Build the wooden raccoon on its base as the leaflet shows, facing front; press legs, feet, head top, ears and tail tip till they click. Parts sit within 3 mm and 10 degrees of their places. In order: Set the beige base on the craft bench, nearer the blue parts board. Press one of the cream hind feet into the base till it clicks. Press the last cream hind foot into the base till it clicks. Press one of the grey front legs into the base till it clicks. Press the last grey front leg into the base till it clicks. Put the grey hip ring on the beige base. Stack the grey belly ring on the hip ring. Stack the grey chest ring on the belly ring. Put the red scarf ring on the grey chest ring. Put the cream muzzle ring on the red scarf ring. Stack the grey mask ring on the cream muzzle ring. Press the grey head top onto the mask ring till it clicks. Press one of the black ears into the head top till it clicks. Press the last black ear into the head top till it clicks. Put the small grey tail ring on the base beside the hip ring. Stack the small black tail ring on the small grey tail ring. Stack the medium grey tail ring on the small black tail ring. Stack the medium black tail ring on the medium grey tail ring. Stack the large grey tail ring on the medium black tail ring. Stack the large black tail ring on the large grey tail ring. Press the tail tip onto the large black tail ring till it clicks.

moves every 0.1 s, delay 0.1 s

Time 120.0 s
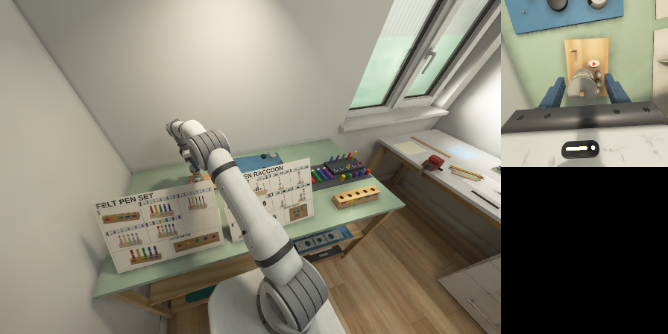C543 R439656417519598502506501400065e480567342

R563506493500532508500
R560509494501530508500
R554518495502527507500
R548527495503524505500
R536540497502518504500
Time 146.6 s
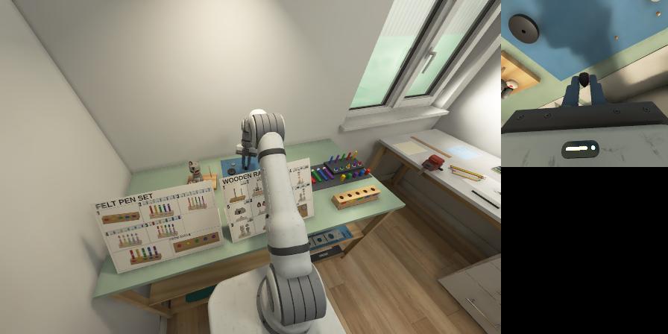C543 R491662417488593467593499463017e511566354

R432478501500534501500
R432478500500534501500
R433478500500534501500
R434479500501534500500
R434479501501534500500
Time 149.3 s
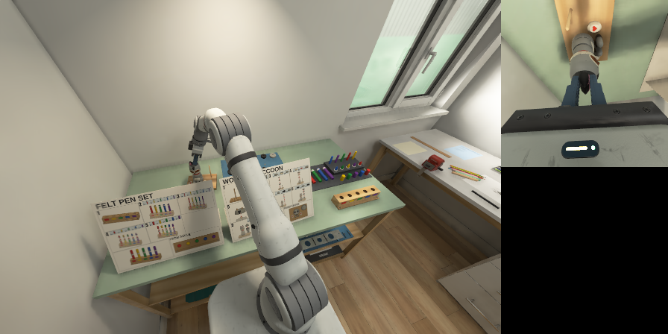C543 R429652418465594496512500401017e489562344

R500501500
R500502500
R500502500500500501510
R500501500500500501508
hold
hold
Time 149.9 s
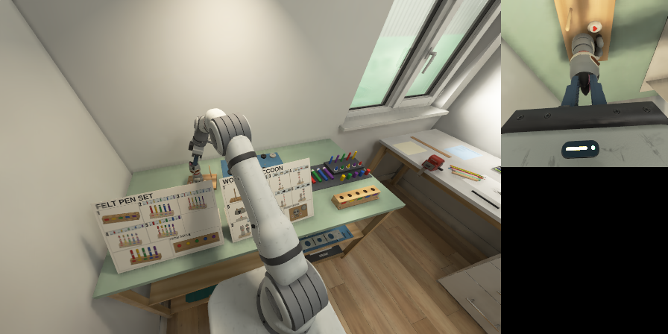C543 R429653418465593495512500401025e489563344

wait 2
R500498499
R500494499
R500490499
R501488500
R501490500
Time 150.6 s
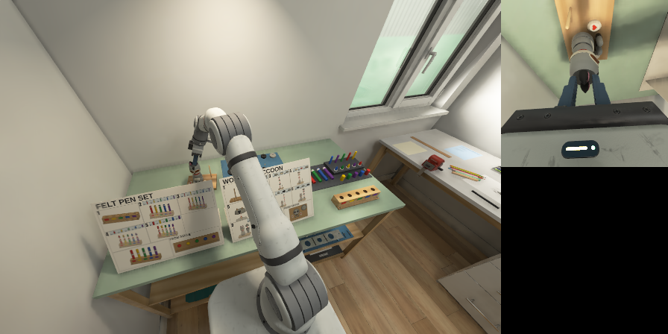C543 R429650417465593496512500401025e489561343

R500494500
hold
hold
R500499500500500500487
hold
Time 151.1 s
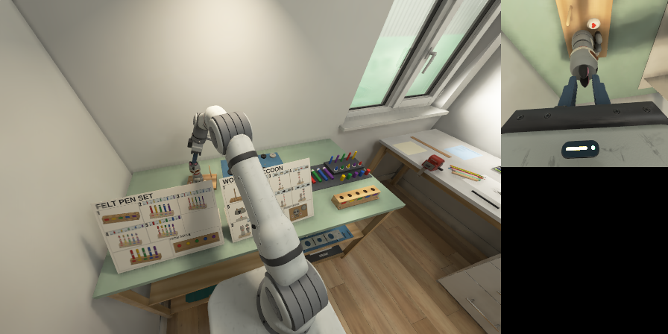C543 R429648417465593495512500401025e490561343

hold
hold
R500501500
R499504500
R498508500
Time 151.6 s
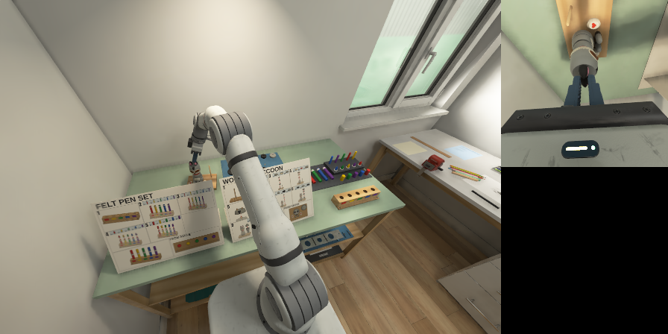C543 R429649418465593495512500401012e489561343

R498510500
R499511499
R500513499
R500514499
hold
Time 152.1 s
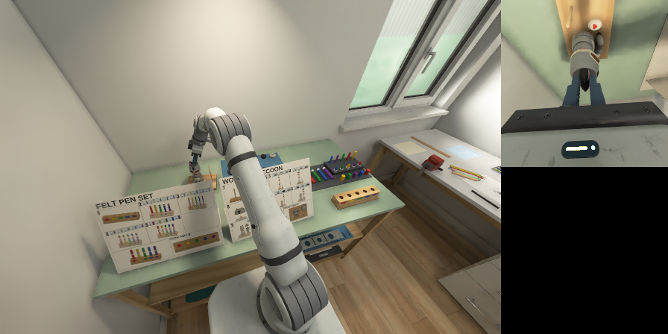C543 R429651418464593496512501401015e489562344

hold
R499505499499500499510
R499498500499500499506
R500487500
R505478503500502500500
R521487515500505502500
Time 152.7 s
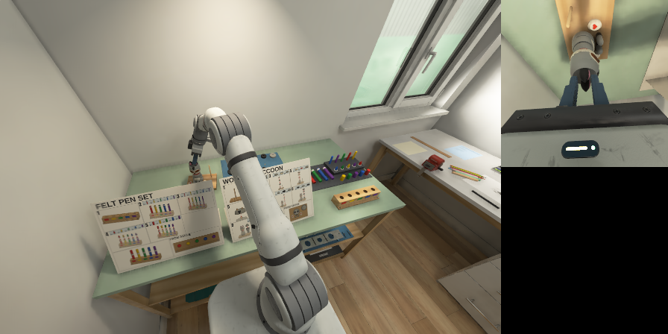C543 R429650417465594495512500401021e489562343

R536506528500509503505
R547524537500511503500
R549530538500512503504
R550532537500512504500
R550533539501512504503
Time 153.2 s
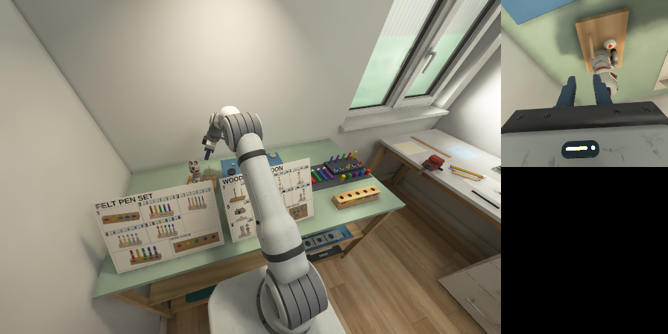C543 R446653430461592501498500400028e498564349

R550533539501512503500
R548533537501512503500
R542536532501511503500
R534540526501509502500
R520537515501505501500
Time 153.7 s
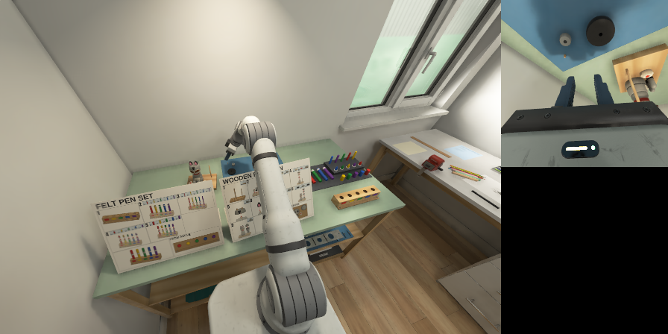C543 R470670449456589510478500403031e510577360

R509531507
R503517502500501500500
R501507500500501500500
hold
hold
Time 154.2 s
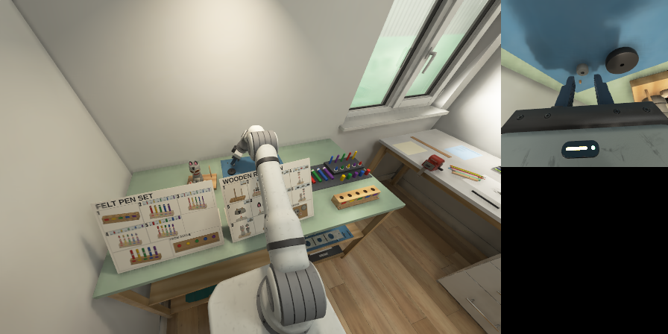C543 R475683453456589513473500404031e513586364

hold
hold
R499505501
R499511502
R499515502
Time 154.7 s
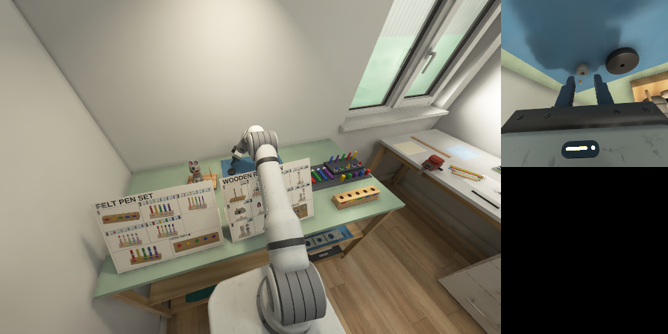C543 R475684453456589513473500404031e513587365

R500514501
R500508500
hold
hold
R500500500500500500481
hold
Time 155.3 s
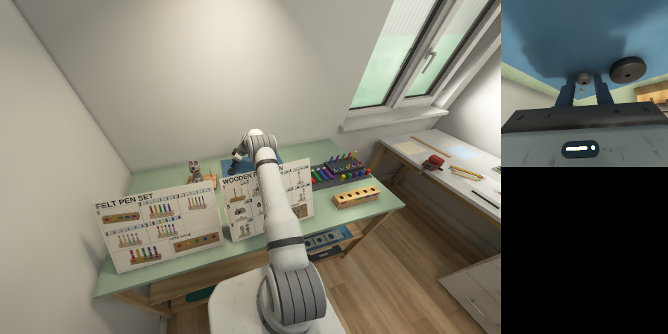C543 R475689454456589513473500404031e512591366

hold
hold
hold
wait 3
R500488499
R499476498
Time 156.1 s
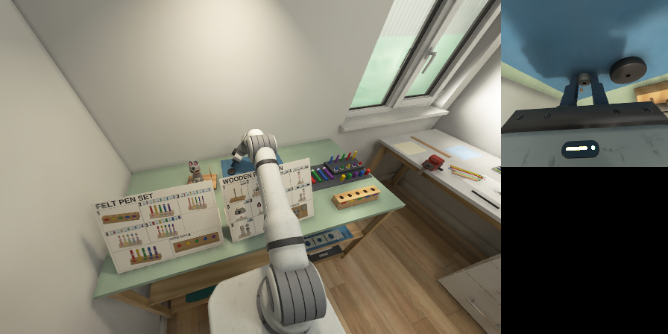C543 R475689454456589513473500404021e512591366

R494460493500499500500
R486454485500498500500
R474454476500496500500
R465461467500495500500
R459467460500495500500
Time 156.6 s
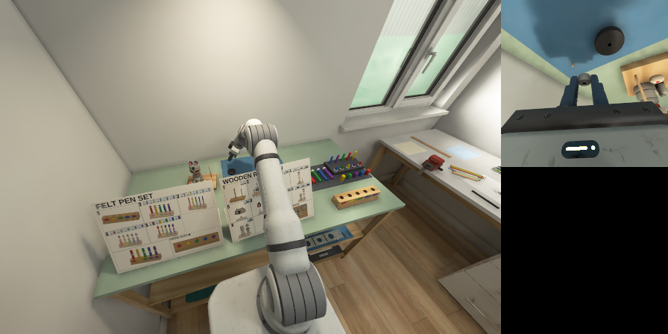C543 R468669447455589512476501403021e508573358

R456468457500495500500
R456469456499494500500
R458474460499494500500
R470492472
R484509484
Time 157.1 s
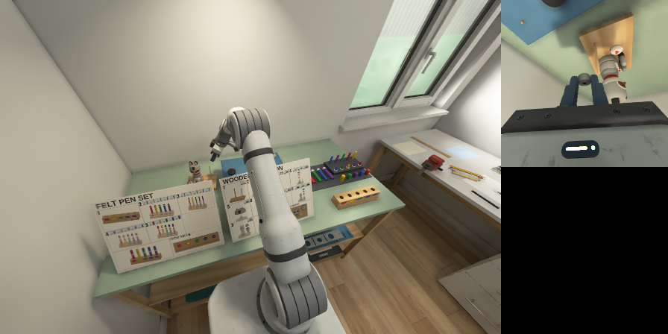C543 R447655427455589508485501401021e500558345

R495513494
R498506499500499501500
hold
hold
hold
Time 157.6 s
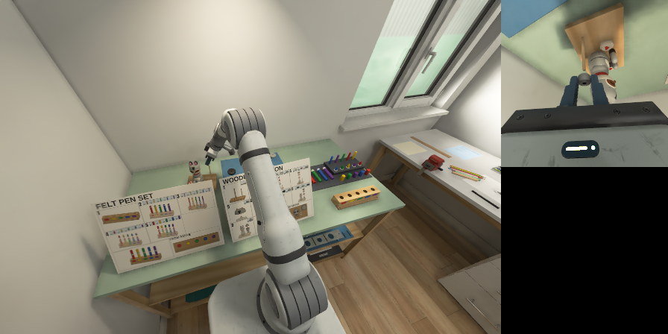C543 R444659424454589507486500401021e499559345

R501501500
R500503499
R500505499
R499506499
R500506499
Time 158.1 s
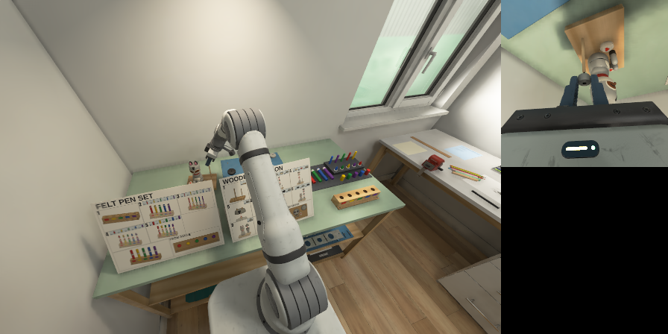C543 R444660424454589507486500401021e499559346

R500507500
R500506500
R500504500
hold
hold
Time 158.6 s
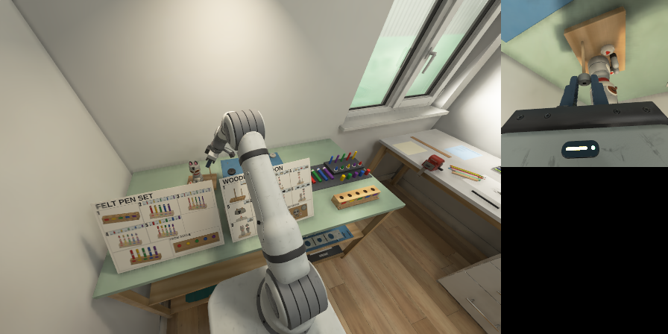C543 R444663424454589507486500401021e498561347

hold
hold
hold
R501499500
hold
R500499500
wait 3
R501508500
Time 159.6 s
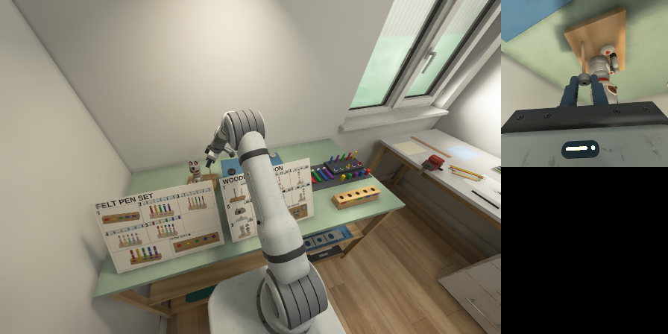C543 R444662424454589507486500401021e498561347

R501518500
R501531500
R500538500
R500540500
R501536500
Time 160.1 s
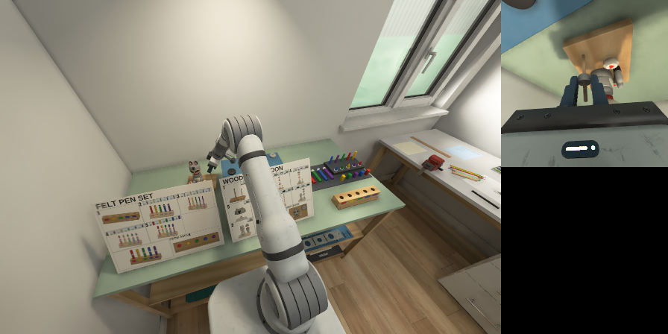C543 R444675424454589506486500401021e497566350

R501527500
R501517500500501499510
R500508500500501499508
hold
hold
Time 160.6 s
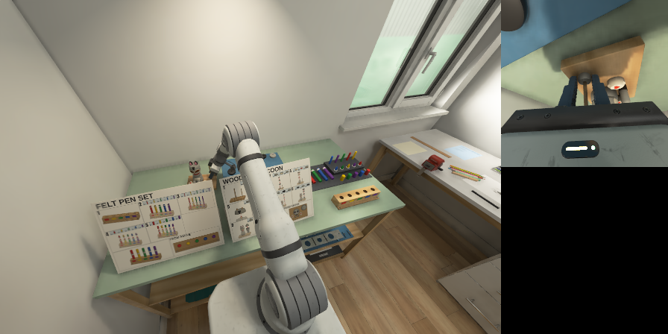C543 R444685424455589507485500401029e495573354

hold
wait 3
R500490500
R500478500
R500461500
R503452500
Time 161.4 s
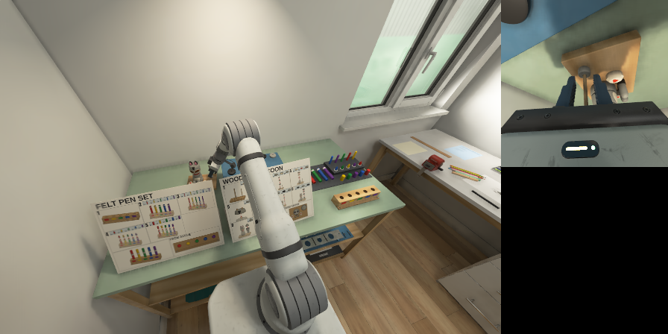C543 R444678424455589507485500401029e496568351

R513452502
R527461506500499500503
R542481511
R553499514500500500504
R560511514
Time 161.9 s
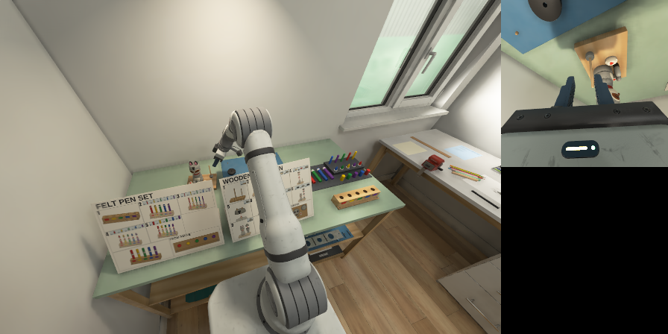C543 R459663428455589507486500401033e506560349

R563512515
R564512515
R563512515500500500503
R563513515
R563513515
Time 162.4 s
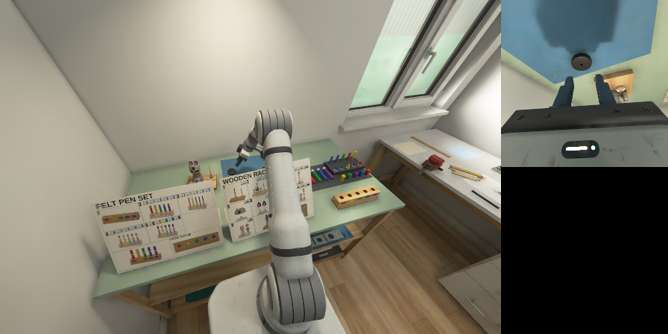C543 R487668434454589507486500401036e518563353

R564512515
R563513515500500500503
R559515514
R552518512
R535520508
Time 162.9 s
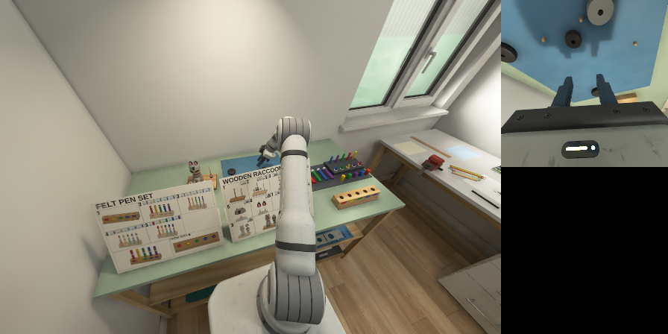C543 R520676441454589506486500401039e538575360

R518521504
R505514501
R501506500
hold
hold
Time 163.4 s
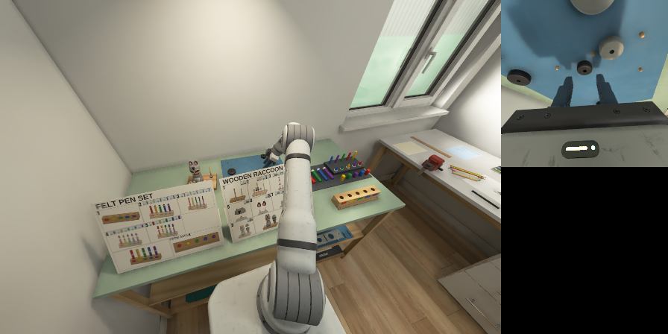C543 R525682442454589506486500401039e540579362

hold
R499506500
R499511499500500499500
R499515499
R500513499
R500509499
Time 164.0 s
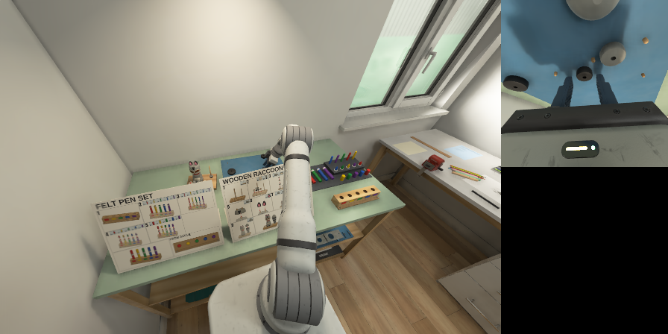C543 R525687442455589506486500401039e540582363

hold
hold
R500499500500500500479
hold
R500500500
hold
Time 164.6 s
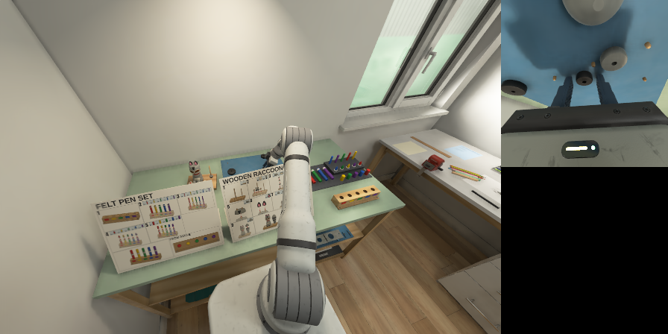C543 R525688442455589506486500401036e540582363

hold
hold
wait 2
R500490500
R497480499
R484471496501496500500
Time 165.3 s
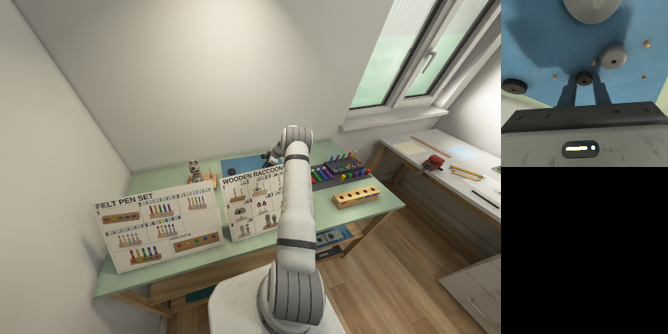C543 R525686442455589506486500401026e540582363

R468470491500492500500
R452472488500489500500
R444476486499487500500
R440479485500486500500
R439479486500486500500
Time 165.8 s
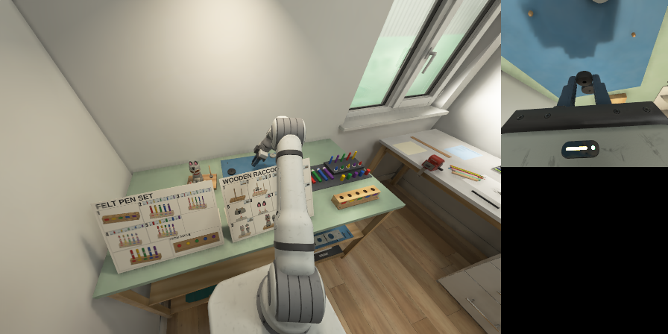C543 R505673437455589499502500400026e531572359

R439479486500486501500
R439479485499486501500
R440480485499486500500
R440479485500486500500
R440479485500485500500
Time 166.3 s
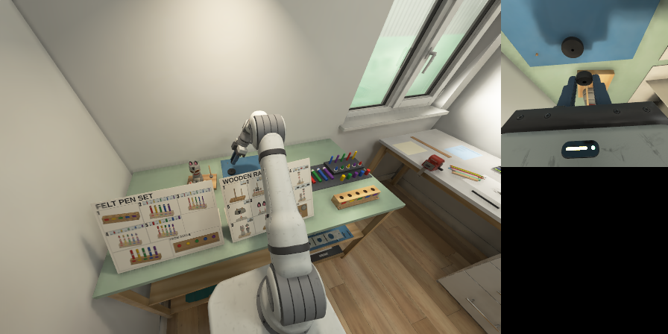C543 R475663431457589488526499403026e515568356

R440480485500486501500
R442483485500486501500
R447488486500488500500
R464501491500492500500
R482513496499496500500
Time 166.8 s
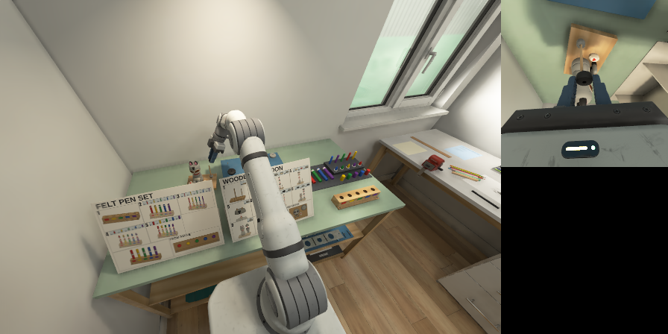C543 R445655424461589478548500412026e498572354

R496513499
hold
R500500499
hold
hold
